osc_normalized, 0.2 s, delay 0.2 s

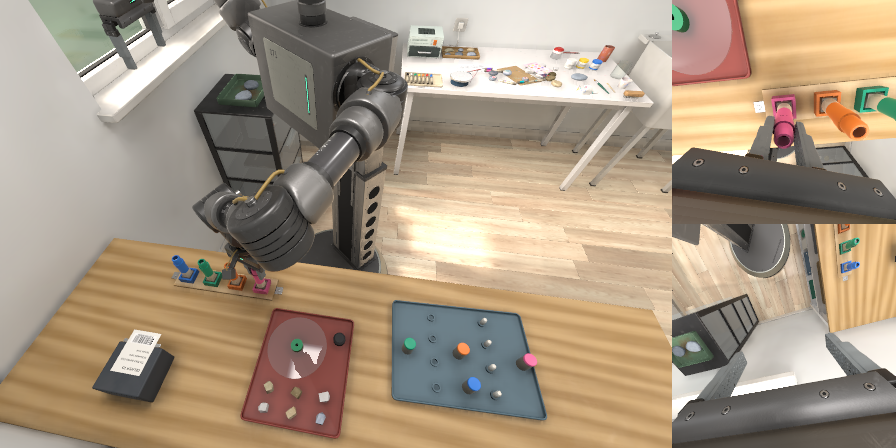R 390 -228 1351, 1 -9 -100, 79 61 -5, 110. L 436 190 899, 0 0 -100, 39 -92 0, 27. Base. Camera 522 675 1646, -39 -50 -78, -78 63 -2

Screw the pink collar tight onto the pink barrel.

[0.000, 0.000, 0.000, 0.000, 0.000, 0.000, -1.00, -0.002, 0.007, -0.001, -0.002, 0.005, -0.614, 1.00, 0.000, 0.000, 0.000]
